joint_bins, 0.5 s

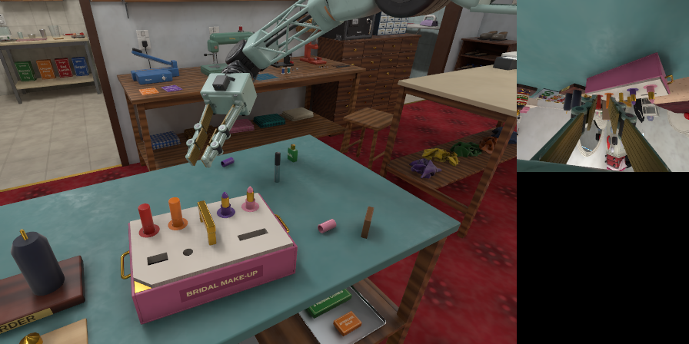R joints -18 83 37 53 95 -122, 853 557 153, -60 64 -47, -76 -65 8, 29. Torso joints 235. Camera 228 739 478, 76 -41 -50, -47 -88 0

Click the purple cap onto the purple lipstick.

141 123 127 102 89 149 42 128
